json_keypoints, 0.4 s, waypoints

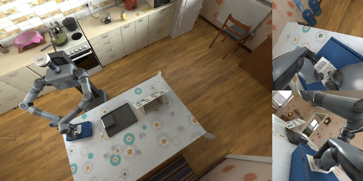R 559 -5 103, 25 56 -79, 33 72 61, 0, tips 15 40 121, 24 50 125, 6 50 124, -13 42 58. L 628 9 113, -43 15 -89, -89 11 45, 31, tips 17 -23 124, 26 -70 125, 6 -71 125, -13 -40 67. Base. Camera 936 695 1403, -45 4 -89, 22 97 -7
{"right": {"points": [529.2, -71.8, 198.3, 555.8, -12.0, 97.2, 562.5, 2.4, 109.4], "thumb": [15.1, 40.4, 121.3], "index": [23.7, 49.6, 124.6], "middle": [5.6, 49.8, 124.1], "ring": [-13.4, 42.0, 58.0]}, "left": {"points": [679.2, -8.6, 220.1, 605.2, 12.2, 124.5, 650.4, 6.5, 101.9], "thumb": [17.1, -23.2, 123.8], "index": [25.6, -70.2, 124.7], "middle": [5.6, -70.7, 124.7], "ring": [-13.1, -40.1, 66.6]}, "base": [0.0, 0.0, 0.000]}

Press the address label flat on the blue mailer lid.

{"right": {"points": [530.0, -70.1, 184.2, 556.2, -10.1, 83.2, 562.9, 4.3, 95.5], "thumb": [15.0, 39.4, 121.0], "index": [23.6, 51.9, 125.1], "middle": [5.6, 49.7, 123.6], "ring": [-13.5, 41.9, 60.0]}, "left": {"points": [677.9, -7.8, 220.1, 604.6, 12.2, 123.7, 650.4, 6.8, 101.4], "thumb": [17.3, -23.2, 123.8], "index": [25.9, -70.5, 124.7], "middle": [5.6, -71.4, 124.7], "ring": [-13.1, -40.2, 66.2]}}
